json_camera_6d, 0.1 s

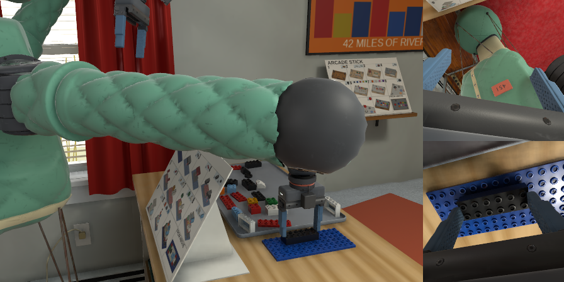R 235 232 1004, 3 96 27, 96 -10 25, 89. L -206 -236 965, -7 100 2, -22 1 -98, 110. Base. Camera 1336, -2 -96 -27
{"right": {"position": [0.235, 0.232, 1.004], "rotation": [-0.269, -0.250, 0.930, 0.963, -0.096, 0.252], "gripper": 0.089}, "left": {"position": [-0.206, -0.236, 0.965], "rotation": [0.974, 0.072, -0.215, -0.216, 0.006, -0.976], "gripper": 0.110}, "base": [0.000, 0.000, 0.000]}

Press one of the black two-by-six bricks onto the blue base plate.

{"right": {"position": [0.234, 0.248, 1.008], "rotation": [-0.269, -0.250, 0.930, 0.963, -0.093, 0.253], "gripper": 0.078}, "left": {"position": [-0.206, -0.236, 0.965], "rotation": [0.974, 0.073, -0.215, -0.216, 0.005, -0.976], "gripper": 0.110}, "base": [0.000, 0.000, 0.000]}
